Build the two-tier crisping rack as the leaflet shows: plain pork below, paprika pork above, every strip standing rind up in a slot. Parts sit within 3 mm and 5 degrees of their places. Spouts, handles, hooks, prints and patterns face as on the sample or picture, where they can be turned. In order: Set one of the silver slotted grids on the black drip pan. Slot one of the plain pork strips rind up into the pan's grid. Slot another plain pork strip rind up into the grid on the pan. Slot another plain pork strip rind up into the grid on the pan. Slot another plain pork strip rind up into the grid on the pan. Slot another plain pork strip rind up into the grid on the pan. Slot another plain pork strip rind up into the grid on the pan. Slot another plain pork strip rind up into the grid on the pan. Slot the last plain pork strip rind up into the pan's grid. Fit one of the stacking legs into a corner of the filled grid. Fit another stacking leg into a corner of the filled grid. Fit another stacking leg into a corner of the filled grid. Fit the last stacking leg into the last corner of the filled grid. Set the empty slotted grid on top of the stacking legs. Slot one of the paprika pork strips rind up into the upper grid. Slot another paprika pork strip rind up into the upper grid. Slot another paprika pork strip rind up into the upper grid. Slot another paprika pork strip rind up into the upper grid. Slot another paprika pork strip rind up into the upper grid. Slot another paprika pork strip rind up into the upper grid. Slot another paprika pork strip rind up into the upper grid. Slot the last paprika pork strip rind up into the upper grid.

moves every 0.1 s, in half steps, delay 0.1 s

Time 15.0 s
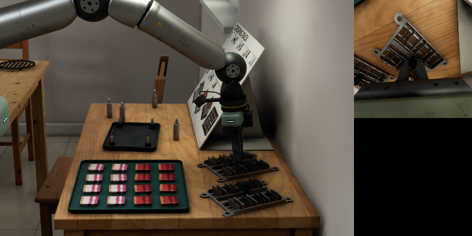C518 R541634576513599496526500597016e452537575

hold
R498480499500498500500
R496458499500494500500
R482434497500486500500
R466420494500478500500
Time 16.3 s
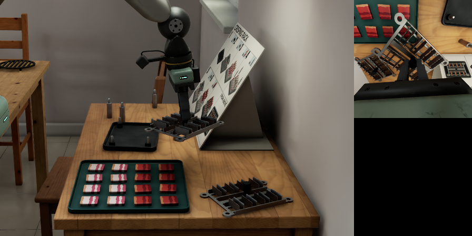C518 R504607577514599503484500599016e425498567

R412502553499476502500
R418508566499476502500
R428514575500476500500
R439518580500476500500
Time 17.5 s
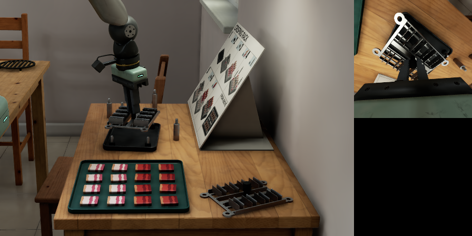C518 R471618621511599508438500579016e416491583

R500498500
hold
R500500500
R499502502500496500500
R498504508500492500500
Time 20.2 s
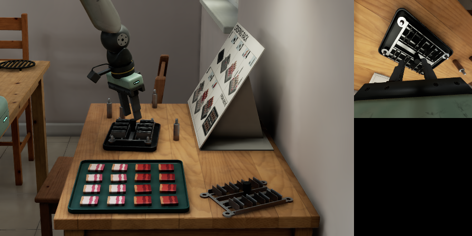C518 R471622620520597514438501579040e416491584

R500506406509530482500
R500510400507530483500
R501514396507530483500
R500516398505530483500
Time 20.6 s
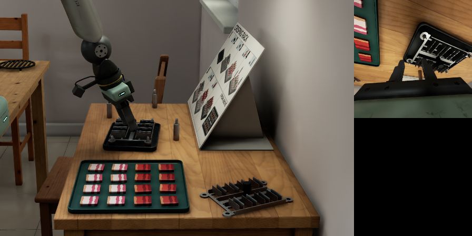C518 R471624600536592515458501591040e412488578

R500518400503530482500
R501520409504530480500
R501522419504530480500
R501522440503528482500
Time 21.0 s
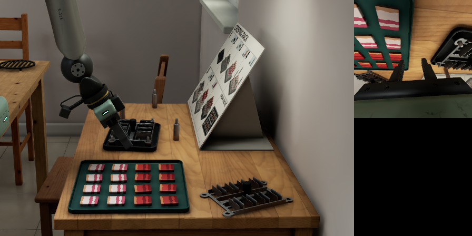C518 R471627581550586510478502597040e415491573

R501518461504524485500
R502514480504518487500
R500510492501512490500
hold
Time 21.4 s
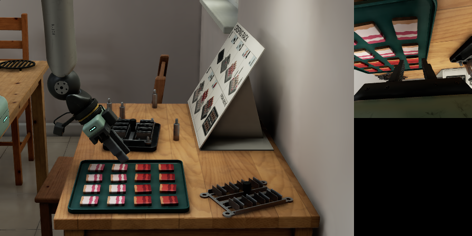C518 R471632568563578501499500600040e423496570

R500500500
hold
hold
B499500500
B490500500
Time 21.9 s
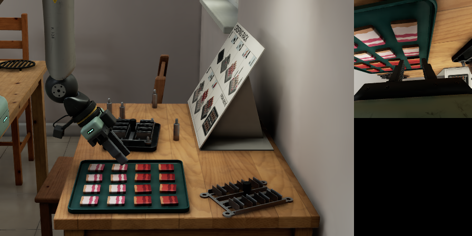C518 R471632568564577499501500600040e424497571

B476500500
B462500500
B457500500
B463500500
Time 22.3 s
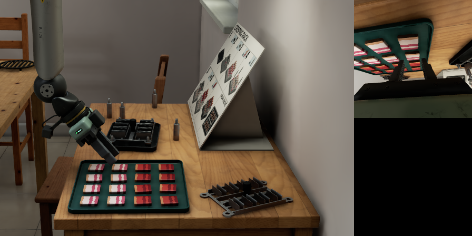C518 R461632568564577499501500600040e414497571

B476500500
hold
hold
hold
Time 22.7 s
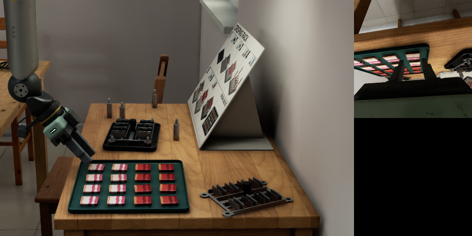C518 R449632567564577499501500600040e403497570

hold
hold
hold
R502510501
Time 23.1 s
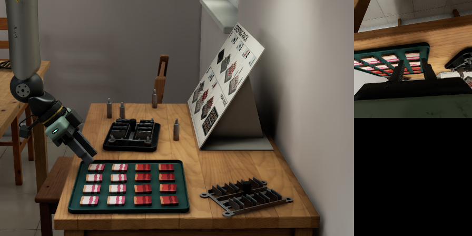C518 R451632567564577499501500600040e404497570

R504520501
R504522499
R500516500
R498512499
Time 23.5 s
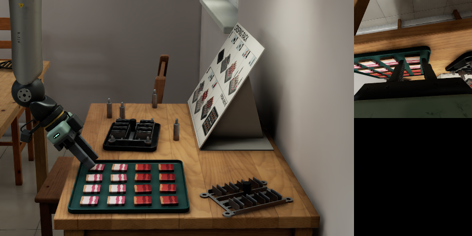C518 R451635567564577499501500600040e407500570

R500508500
hold
hold
R500500500500500500497
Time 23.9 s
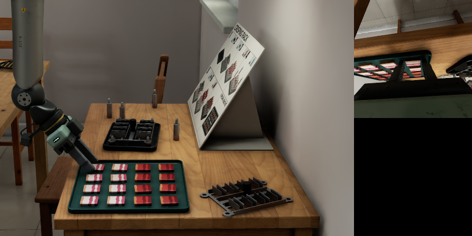C518 R451637567564577499501500600040e409502570

R500500500500500500496
hold
R500500500500500500497
hold
R500500500500500500496
R500500500500500500509
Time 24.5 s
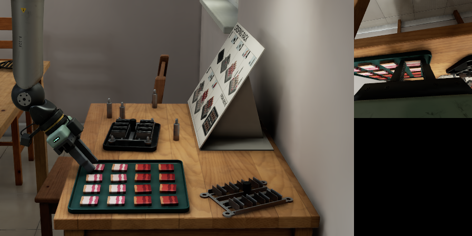C518 R451637567564577499501500600036e409502570

hold
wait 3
R500490500499498504500
R499482502496492507500
R501480504492486514500
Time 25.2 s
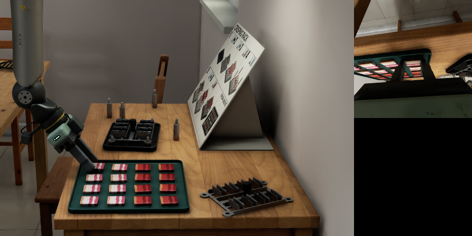C518 R451637567563577499501501600036e408501570

R502480507488480519500
R502478513485476523500
R501480517483476524500
R504480522483474522500
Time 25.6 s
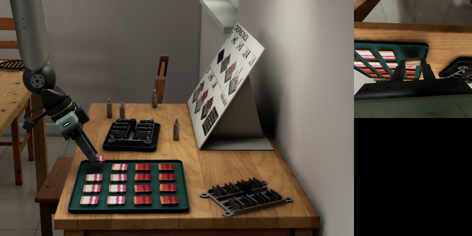C518 R451631569550586500483510598036e400494573

R507480527483474522500
R506482529483476522500
R507482533483476522500
R508484536483474522500
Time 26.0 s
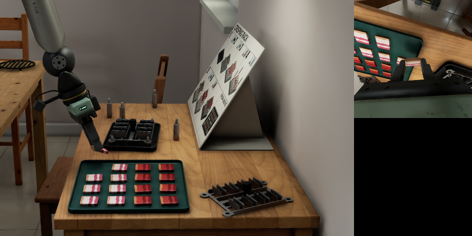C518 R452627575535594497462517591036e394490579

R508486538481474522500
R509486540482476520500
R509486542482476520500
R508488544480474519500
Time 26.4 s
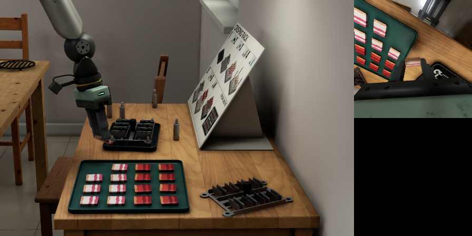C518 R455624584521597489442521579036e393490587

R510490545480474519500
R510490545480476519500
R511492543480476519500
R510492545478476519500
